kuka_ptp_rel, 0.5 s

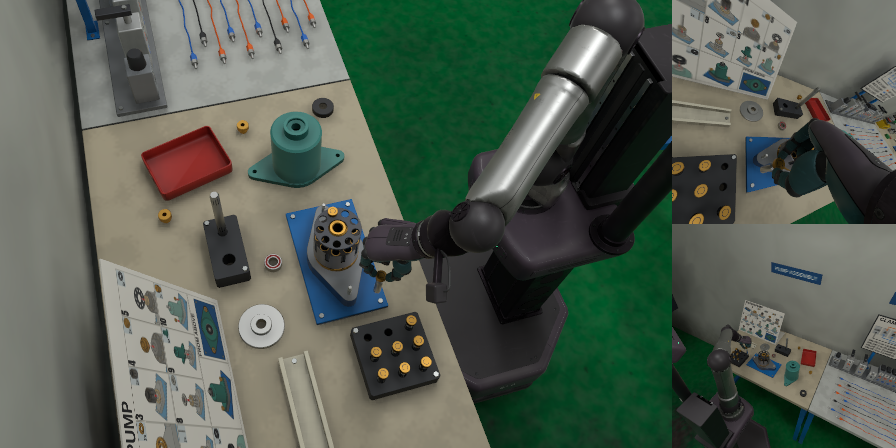R joints -24 4 14 106 -41 63 89, 445 167 1031, 0 0 -100, 83 -55 0, 6, tips 15 31 124, 16 59 125, 6 44 64, -10 41 57, -22 41 52. Torso joints 595. Base. Camera 686 576 2022, -17 -46 -87, -96 28 4

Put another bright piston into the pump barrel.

PTP_REL {A1 6.71, A2 -3.89, A3 -6.33, A4 -0.24, A5 4.08, A6 -4.06, A7 -13.72}
GRIP(0.0)
SET_thumb({thumb_x 1.1, thumb_y 0.6, thumb_z -0.2})
SET_middle({middle_x 0.1, middle_y 1.1, middle_z -0.4})
SET_ring({ring_x -0.9, ring_y 0.9, ring_z -1.0})
